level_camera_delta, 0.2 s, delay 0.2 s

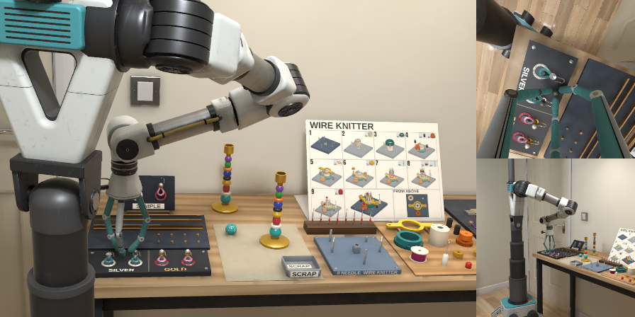R -229 694 1254, 0 100 0, 3 0 100, 18, tips 0 -16 199, 13 7 200, -14 7 200. Base. Camera 720, 2 33 94, 100 -7 0

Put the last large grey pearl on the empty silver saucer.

R500501500500500500482t500508500i493496500m508497500 B500500500
